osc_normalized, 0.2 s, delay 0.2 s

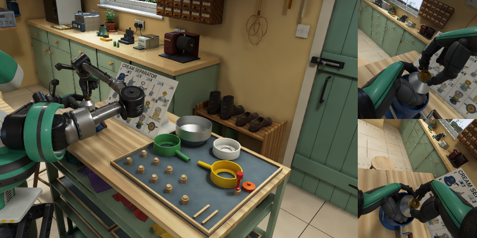R 558 -203 168, -1 0 -100, 100 1 -1, 29, tips 15 24 124, 24 68 125, 7 67 124, -9 41 58, -22 40 52. L 556 -201 117, 8 -89 -45, -100 -9 0, 62, tips 16 -9 124, 24 -86 125, 6 -87 126, -11 -43 56, -22 -42 51. Base. Camera -787 -567 738, 89 -6 -45, -4 -100 5

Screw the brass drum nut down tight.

[-0.001, 0.010, -0.006, -0.001, 0.003, 0.664, 0.36, 0.000, 0.000, 0.000, 0.000, 0.006, 0.000, 0.000, 0.007, 0.004, 0.000, -0.006, 0.007, 0.000, -0.003, 0.009, 0.000, 0.000, 0.000, 0.000, 0.000, 0.000, 0.01, 0.000, 0.000, 0.000, 0.000, 0.000, 0.000, 0.000, 0.000, 0.000, 0.000, 0.000, 0.000, 0.000, 0.000, 0.000, 0.000, 0.000, 0.000]
